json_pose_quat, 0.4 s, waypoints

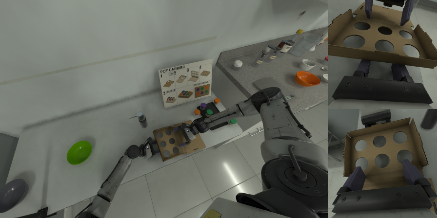R 347 -258 56, 25 82 -52, 96 -29 0, 94. L 385 -130 27, -27 -84 -47, -95 30 1, 52. Base. Camera 215 -42 788, 42 -32 -85, -61 -79 0
{"right": {"position": [0.347, -0.258, 0.056], "rotation": [0.294, -0.701, -0.516, -0.395], "gripper": 0.094}, "left": {"position": [0.385, -0.130, 0.027], "rotation": [0.416, 0.509, -0.690, 0.303], "gripper": 0.052}, "base": [0.000, 0.000, 0.000]}

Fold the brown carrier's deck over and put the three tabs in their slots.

{"right": {"position": [0.347, -0.255, 0.022], "rotation": [0.292, -0.700, -0.518, -0.396]}}
